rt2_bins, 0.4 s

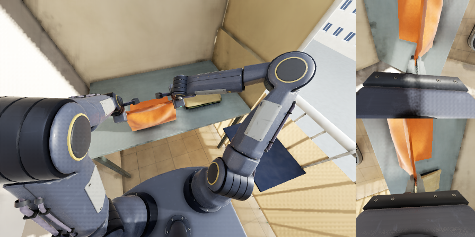R 506 -151 1009, 49 0 -87, 87 0 49, 4. L 504 120 1009, 49 1 -87, -87 0 -49, 4. Base. Camera 40 -23 1542, 54 -17 -83, -31 -95 0

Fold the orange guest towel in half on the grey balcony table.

0 164 128 115 128 139 128 255 164 128 115 128 138 128 252 128 128 128
